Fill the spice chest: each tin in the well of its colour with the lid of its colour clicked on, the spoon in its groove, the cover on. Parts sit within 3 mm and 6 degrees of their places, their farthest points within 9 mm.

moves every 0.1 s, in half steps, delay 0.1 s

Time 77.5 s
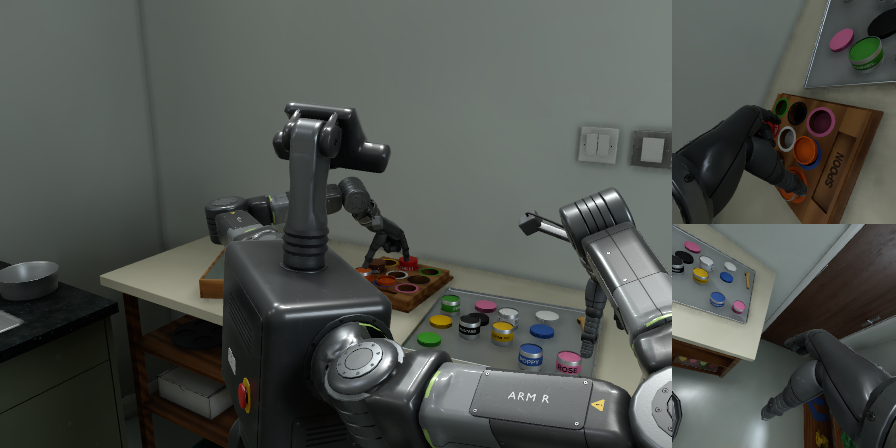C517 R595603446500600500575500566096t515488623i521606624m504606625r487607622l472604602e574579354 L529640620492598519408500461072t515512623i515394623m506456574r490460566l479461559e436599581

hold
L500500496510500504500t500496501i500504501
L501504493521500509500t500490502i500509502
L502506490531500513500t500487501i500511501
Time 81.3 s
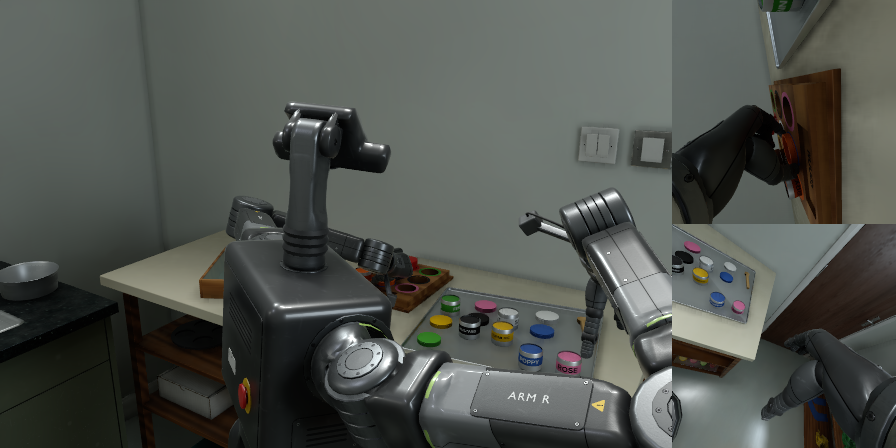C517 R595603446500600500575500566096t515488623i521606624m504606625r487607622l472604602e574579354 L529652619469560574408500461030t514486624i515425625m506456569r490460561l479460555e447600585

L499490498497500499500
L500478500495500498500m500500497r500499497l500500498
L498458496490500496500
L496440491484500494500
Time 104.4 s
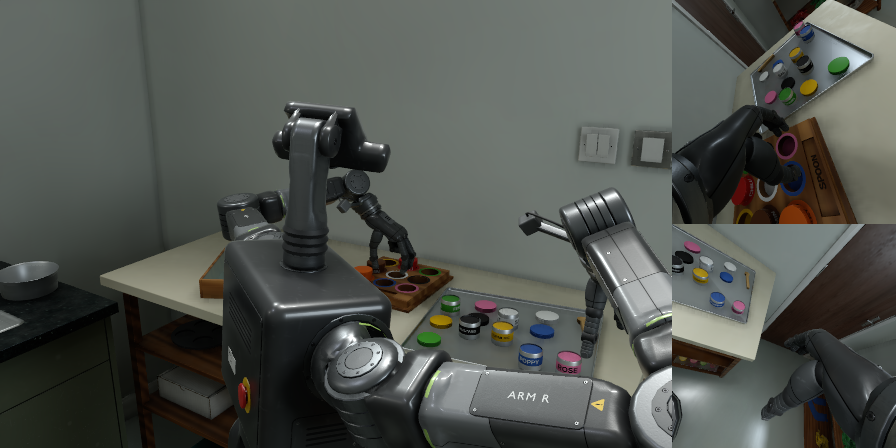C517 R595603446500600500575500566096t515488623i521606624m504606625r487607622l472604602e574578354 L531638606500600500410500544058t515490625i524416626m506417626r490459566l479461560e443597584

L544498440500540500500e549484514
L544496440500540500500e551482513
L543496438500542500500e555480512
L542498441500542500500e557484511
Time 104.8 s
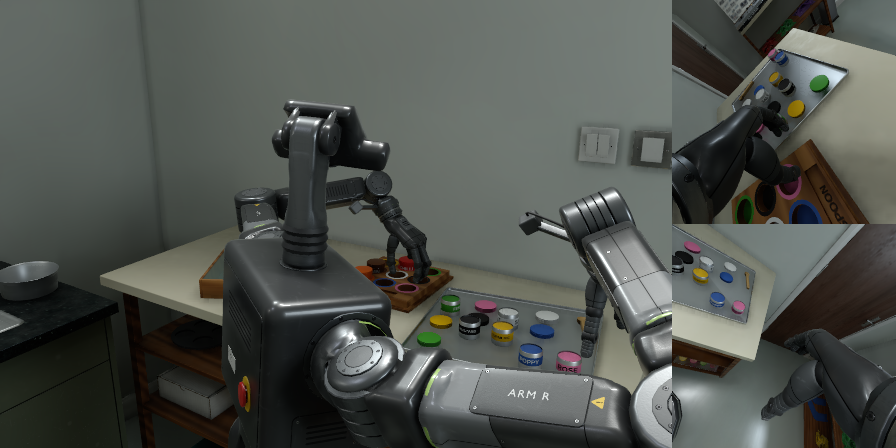C517 R595603446500600500575500566096t515488623i521606624m504606625r487607622l472604602e574578354 L540638594500600500427500568058t515490625i524416626m506417626r490459566l479461560e453594587

L542498441500542500500e561484507
L539498444500540500500
L534498451500540500500
L527500460500542500500
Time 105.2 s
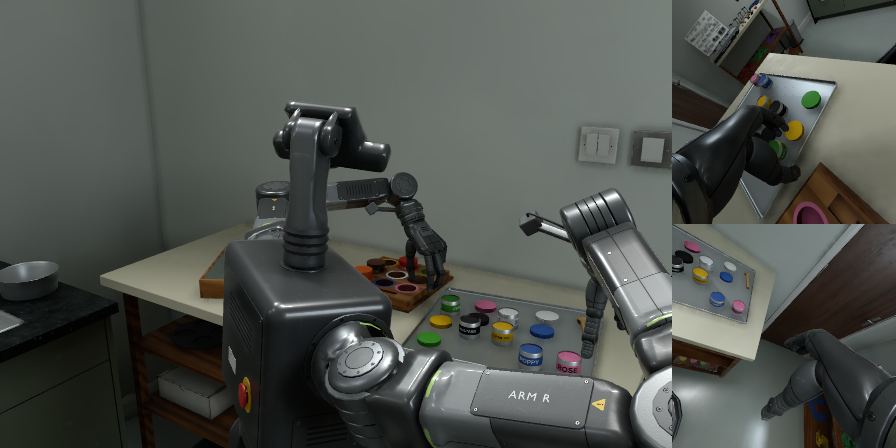C517 R595603446500600500575500566096t515488623i521606624m504606625r487607622l472604602e574578354 L548638583500600501449500586058t515490625i524416626m506417626r490459566l479461560e465591588

L520500470498542501500
L519502468498532501500
L525508461500518500500
L525514461
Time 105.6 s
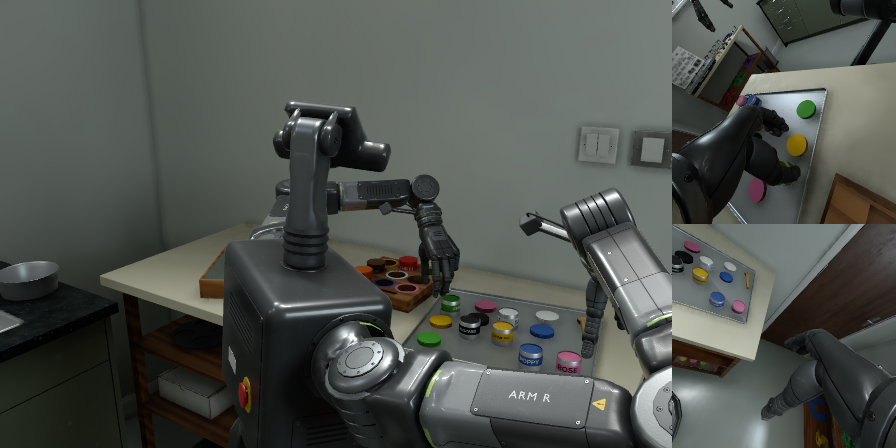C517 R595603446500600500575500566096t515488623i521606624m504606625r487607622l472604602e574578354 L553639576500600500474500596058t515490625i524416626m506417626r490459566l479461560e475590588

L519516473e514498498
L509514485499500498500e508494499
L503508492e502496499
L498504496e500500500
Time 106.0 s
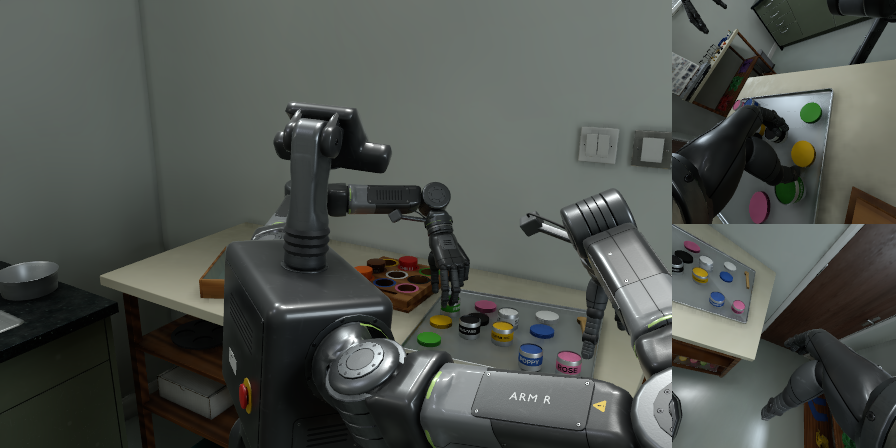C517 R596604446500600500575500566096t515488623i521606624m504606625r487607622l472604602e574579354 L557642570500600500476500597058t515490625i524416626m506417626r490459566l479461560e480590587

Le498504501
L498500501
hold
hold
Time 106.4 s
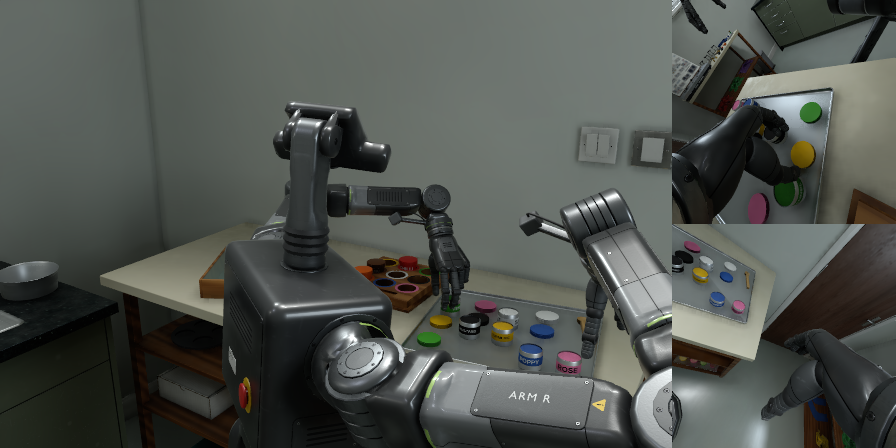C517 R595604446500600500575500566096t515488623i521606624m504606625r487607622l472604602e574579354 L557643570500600500477500597058t515490625i524416626m506417626r490459566l479461560e479590587

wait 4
L497498497
hold
hold
hold
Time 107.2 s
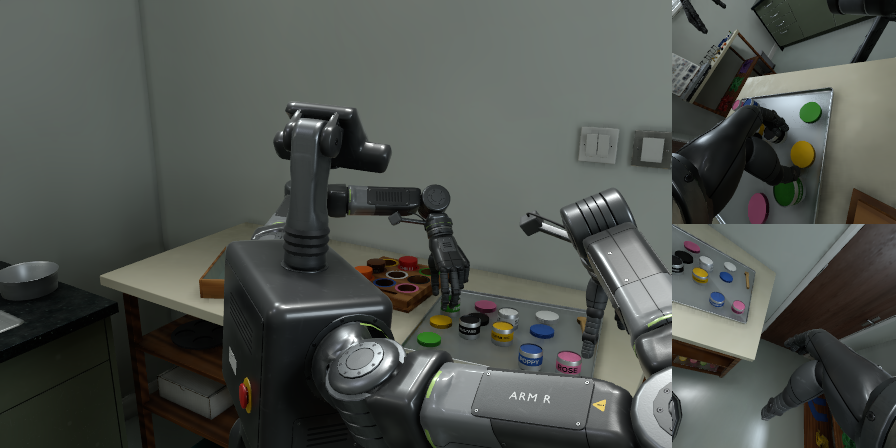C517 R595603446500600500575500566096t515488623i521606624m504606625r487607622l472604602e574578354 L557643570500600500476500597058t515490625i524416626m506417626r490459566l479461560e479590587

L498512501
L498530501
L498552501
L499562498
L499552498
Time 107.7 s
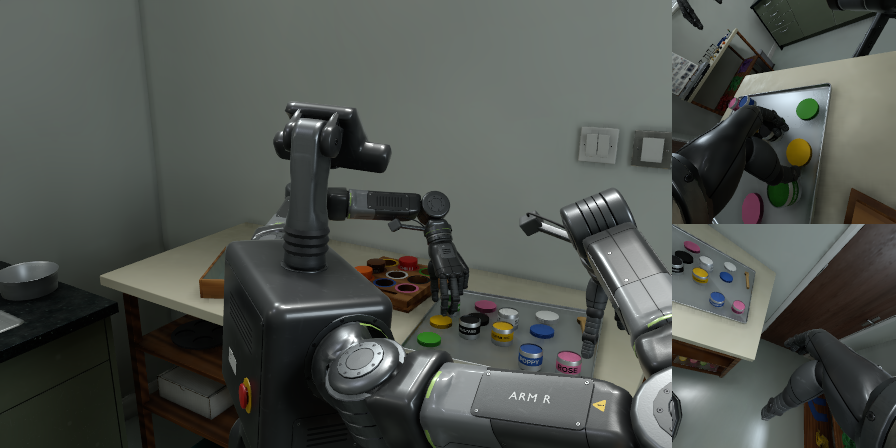C517 R595603446500600500575500566096t515488623i521606624m504606625r487607622l472604602e574578354 L557649570500600500476500597058t515490625i524416626m506417626r490459566l479461560e479592588

L499532498t500497500i500502500m500503500
L499512498t500492500i500507500m500509500
L499504498t500488500i500511500m500512500
Lt500489500i500511500m500506500
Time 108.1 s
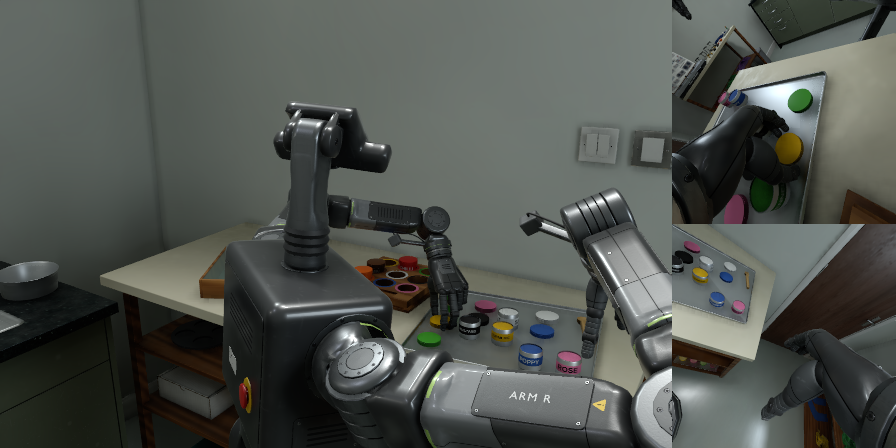C517 R596603446500600500575500566096t515488623i521606624m504606625r487607622l472604602e574578354 L557656570500600500476500597053t515487625i524419626m506420626r490459566l479461560e480595588

L497500499t500500499i500501499m500502499
Lt501495499i499502499m500503498l500500499
Lt501490498i499504499m500505498r500500497l500500498
Lt502487498i499506499m500506498l501500497
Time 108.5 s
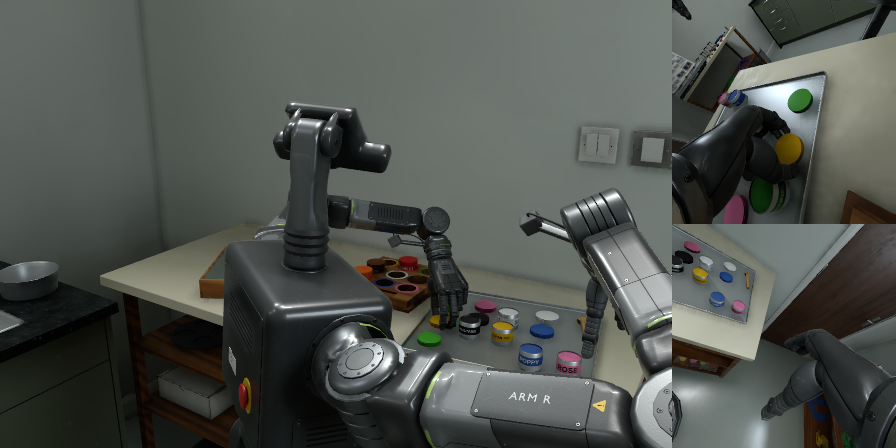C517 R595603446500600500575500566096t515488623i521606624m504606625r487607622l472604602e574578354 L557657570500600500476500597047t514486624i524423625m506423625r490459566l479461560e480595588

Lm500506499
Lr499500497l501499497
L499490498t501488499
L499478498r500500497l500500498
